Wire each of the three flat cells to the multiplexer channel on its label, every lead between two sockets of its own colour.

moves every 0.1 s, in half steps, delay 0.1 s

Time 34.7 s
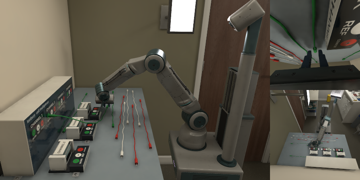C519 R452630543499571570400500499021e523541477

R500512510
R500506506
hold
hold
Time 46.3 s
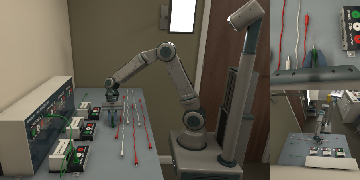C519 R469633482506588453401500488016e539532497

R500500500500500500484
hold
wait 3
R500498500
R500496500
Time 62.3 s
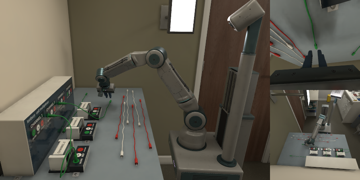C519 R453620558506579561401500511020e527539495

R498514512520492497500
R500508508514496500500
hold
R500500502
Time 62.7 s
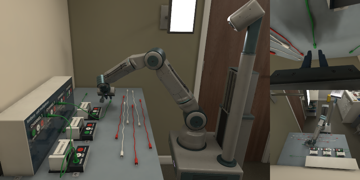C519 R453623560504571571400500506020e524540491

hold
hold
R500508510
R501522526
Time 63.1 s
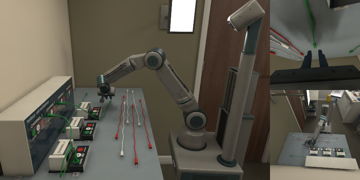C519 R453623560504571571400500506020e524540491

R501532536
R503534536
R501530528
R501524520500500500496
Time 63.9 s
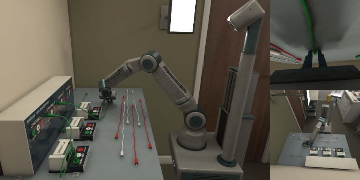C519 R454633570505571571400500506016e519545496

R498500500500500500484
hold
R500500500
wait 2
R500498500
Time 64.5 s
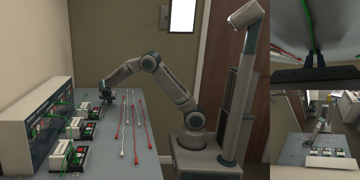C519 R454633570505571571400500506011e519545496

hold
R500488496
R498474492
R498460488
R498450486
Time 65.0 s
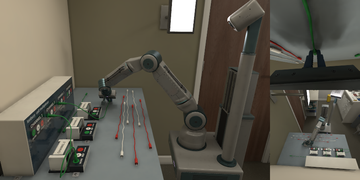C519 R454630569504571571400500506011e520544495

R498458488
R498480494
hold
hold
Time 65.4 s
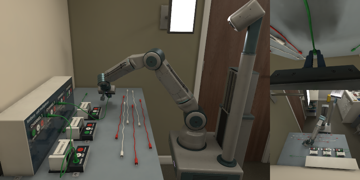C519 R453622567504571571400500506011e523541494

R502498500498500500500
R502490498492504500500
R500480494482506503500
R497476482474510503500
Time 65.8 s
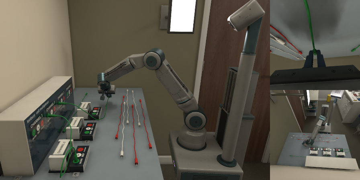C519 R453621567505572569400500507011e524541495

R497476470468512503500
R495482456466512503500
R494488450464512505500
R492492446464514507500
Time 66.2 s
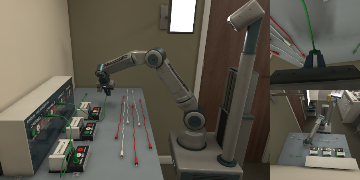C519 R452616561508586551401500515011e526540499

R492494446464514507500
R490496446464512507500
R490494446464512509500
R490494446466514511500
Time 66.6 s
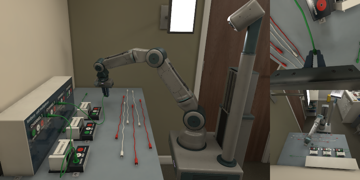C519 R451615549507596526403500525011e527540502

R490492446466514511500
R488492446466514511500
R488492446464514511500
R488490444466512513500
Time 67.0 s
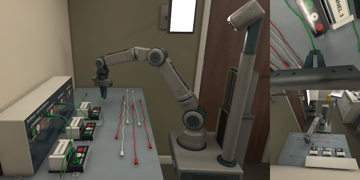C519 R448613538500600501406500535011e529539505

R488490448466512515500
R488490446466514515500
R488490448466514515500
R486488448469514517500
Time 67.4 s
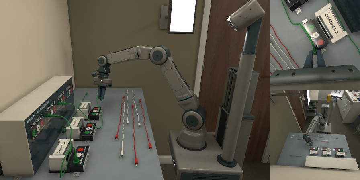C519 R446611526489597477410500544011e533538508

R486488446469512519500
R486494448469512519500
R486500450469512519500
R485514456471512519500
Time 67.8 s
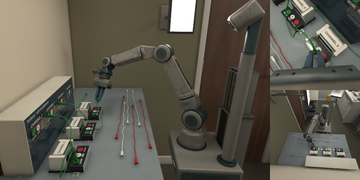C519 R442609514473586457415499553011e538535509

R485526466475512517500
R487538478482510513500
R491542484490506506500
R496528492496502502500
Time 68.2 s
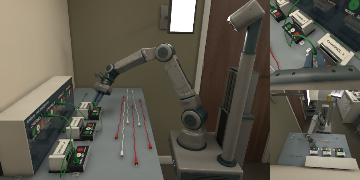C519 R439614507459573445420500560011e540535512

hold
hold
R500500500
R500504500496500502500
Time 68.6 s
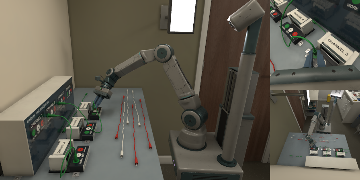C519 R439617506458572444420500560011e539536513

R500508500494500504500
R500510502496500502500
R500510500
R500512500
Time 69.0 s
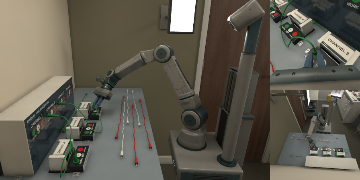C519 R439619506457569443420500560011e538537514

R500512500
R500512500
R500512498
R500514498
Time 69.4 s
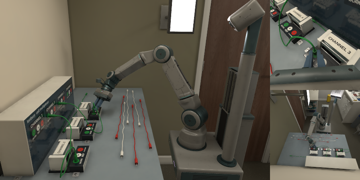C519 R439621506457569442420500560011e538538515

R500516498
R500518498
R498520498
R498522498
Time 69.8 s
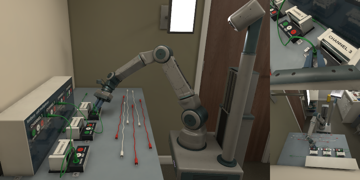C519 R439623506456569442420500561011e537538516

R498520498
R500526498
R500530498500500498500
R498502500500500498500
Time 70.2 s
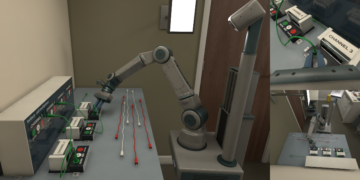C519 R439623506455568442420499560011e537539517

hold
hold
hold
hold
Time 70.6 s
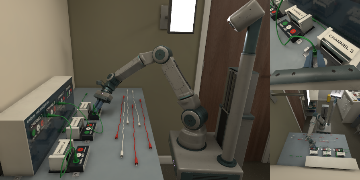C519 R439624506456568442420500560011e537539516

R498498500
R498496500
hold
hold
R500500500500500500500
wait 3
R500500500500500500510
R500500500500500500509
hold
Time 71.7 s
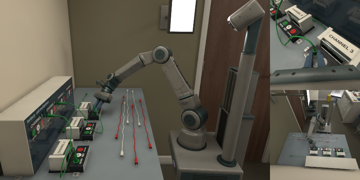C519 R439624506457569442420501560021e537539516

hold
R504494504
R510478514500500502500
R527462521
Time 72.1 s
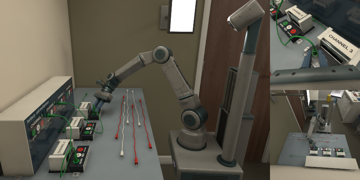C519 R439623507457569442420501560020e537539516

R551452516502498500500
R574456500504492498500
R591472473508480494500
R594488447512472492500
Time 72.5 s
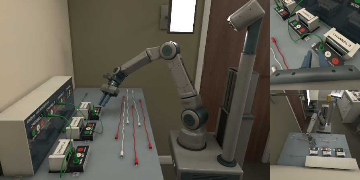C519 R449614509458569442419499558020e546533512

R586498427514468492500
R567500412514468494500
R537500401514468494500
R518498393516468493500
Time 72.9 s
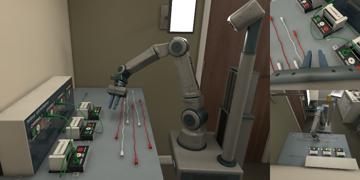C519 R468613492476578442407499537020e555526502

R520500393516468493500
R531502399516468495500
R541512411514470498500
R540526427512474500500
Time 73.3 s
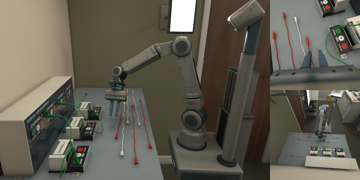C519 R473613469492585448401500514020e556525494

R526538453510478500500
R511538478508484500500
R502524492
hold
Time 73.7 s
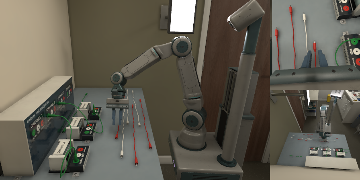C519 R477620461500588453400499500020e555525491

hold
hold
R500516490
R501536478
R501544474
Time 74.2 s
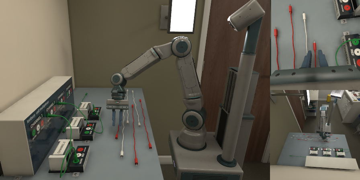C519 R478622460499588453400499500020e554525492

R499540478
R499534484
R500524490500500500496
R502514494
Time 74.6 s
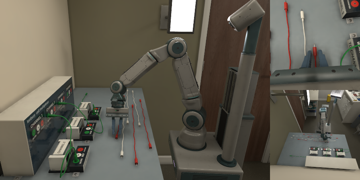C519 R478631455500588453400499500020e549527493

R500508498
hold
R500502500500500500484
hold
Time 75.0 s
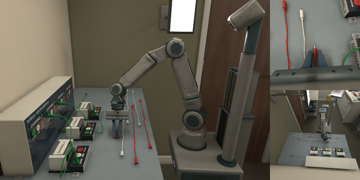C519 R478633454500588453400500500016e548528493

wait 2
R500500500
hold
R498496500
R496484502
R492468502
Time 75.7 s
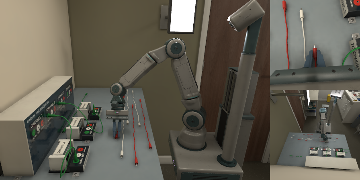C519 R477632454500588453400500500011e548528493

R488454504
R486450506
R490466504
hold
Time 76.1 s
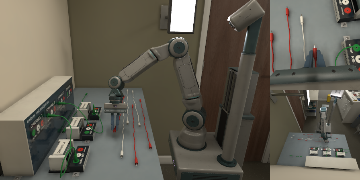C519 R475623455500588453400499500011e551526492

hold
hold
R500482500500510500500
R498462500500520500500
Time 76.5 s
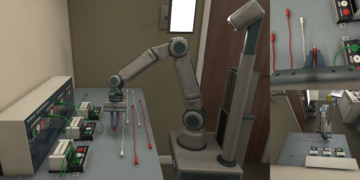C519 R475622455500588453400500500011e551526492

R494444502500528500500
R488436504500532500500
R478434511500536500500
R467438519500538500500
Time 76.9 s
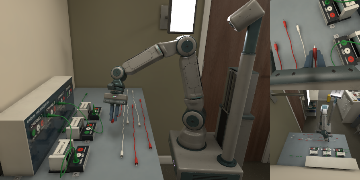C519 R473610456489588454402500522011e559524488

R453452530500538500500
R445464536500538500500
R445468544500538500500
R450468550500538500500
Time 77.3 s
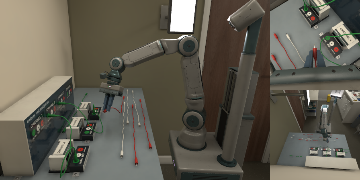C519 R463600462477588459413500549011e562523487

R456466553500538502500
R460466555502538502500
R456468551502538500500
R445472544500538500500
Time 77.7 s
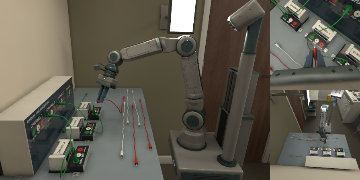C519 R454594473468588466427499569011e560523488

R435478536500538500500
R433482530500538500500
R429486526500538500500
R427490522500538500500
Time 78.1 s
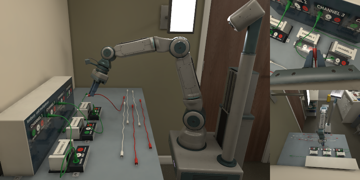C519 R442588481460589477450500586011e553525490

R427496518500540502500
R429506516500540502500
R432518514500536500500
R436530510500532500500
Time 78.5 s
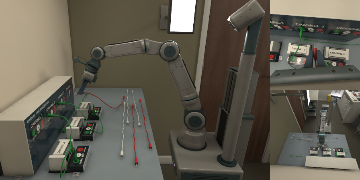C519 R426588486455589489477500597011e541530490

R446536506502524500500
R460534501502514502500
R478522501
hold
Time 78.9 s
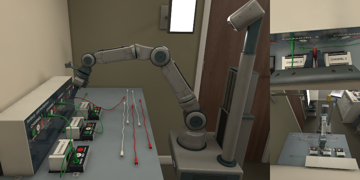C519 R414596487454589498495499600011e529536488

hold
R502500498
hold
R496500498500500498500
R492498500
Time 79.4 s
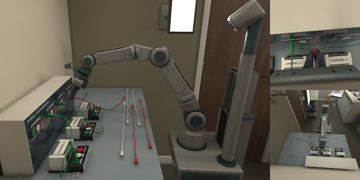C519 R413596487454589498495499600011e529537488

R490500500500502498500
R490498500
R488500498
R488500498
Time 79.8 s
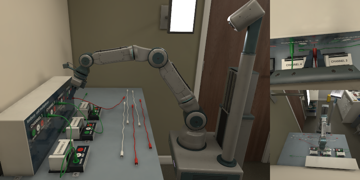C519 R411596487455589499496499600011e526538488

R488500498
R488500498
R486498498
R484500499
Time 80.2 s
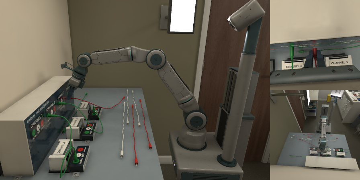C519 R409596487456590499496499600011e524540488

R484500499
R482500499
R478500499
R474500499
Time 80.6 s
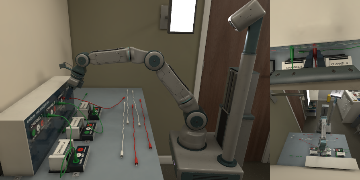C519 R408596487457590499496499600011e522542488

R472500497500500502500
R474500497
R498502500500500502500
hold
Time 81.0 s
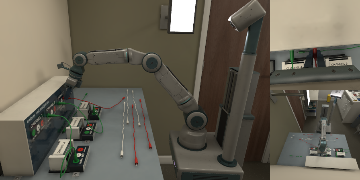C519 R407596487459591499496499600011e518545488

hold
hold
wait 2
R500502500
hold
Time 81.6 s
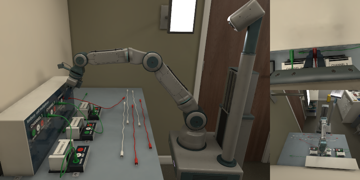C519 R407596487458591499496499600011e520543488

hold
R502502500500500500510
hold
R500498500
hold
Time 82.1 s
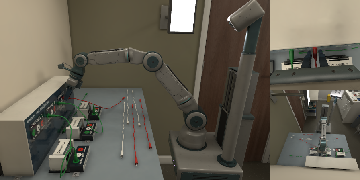C519 R407596487458591499496499600021e521543488

R506490500
R518474501500498498500
R536460509500492492500
R555456520502484486500
